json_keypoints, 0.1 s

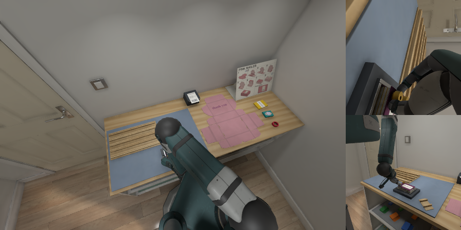R 226 346 72, 61 19 -77, -30 95 0, 5, tips 16 32 123, 16 62 125, 6 43 72. Base. Head 26 57. Camera 2 204 1023, 48 24 -84, 44 -90 0
{"arm": {"points": [152.5, 322.9, 164.0, 229.5, 333.6, 71.7, 221.9, 357.8, 71.6], "thumb": [15.6, 32.5, 123.5], "index": [15.6, 62.4, 124.7], "middle": [6.4, 43.2, 72.0]}, "base": [0.0, 0.0, 0.000], "head": [0.456, 1.001]}

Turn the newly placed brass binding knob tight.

{"arm": {"points": [168.3, 335.7, 175.4, 228.9, 336.1, 71.3, 225.8, 355.8, 71.5], "thumb": [16.6, 43.4, 119.5], "index": [17.6, 50.9, 121.0], "middle": [6.4, 43.2, 69.1]}, "head": [0.454, 1.000]}
